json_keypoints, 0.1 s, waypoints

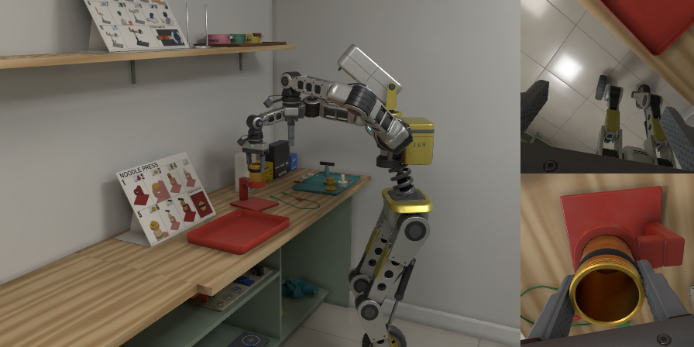R 577 -182 174, 0 0 -100, 84 -54 0, 58. L 427 232 386, 0 0 -100, 0 -100 0, 110. Base. Camera 455 2168 757, 4 -97 -25, -100 -4 -1
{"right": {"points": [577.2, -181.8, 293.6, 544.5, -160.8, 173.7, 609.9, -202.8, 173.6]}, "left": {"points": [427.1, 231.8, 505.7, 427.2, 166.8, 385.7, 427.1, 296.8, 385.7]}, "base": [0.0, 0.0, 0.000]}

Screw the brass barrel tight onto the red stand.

{"right": {"points": [578.4, -180.5, 294.4, 546.9, -152.5, 174.2, 609.9, -210.6, 174.7]}, "left": {"points": [428.1, 231.6, 505.4, 428.1, 166.6, 385.4, 427.9, 296.6, 385.4]}, "base": [0.2, -0.1, 0.000]}
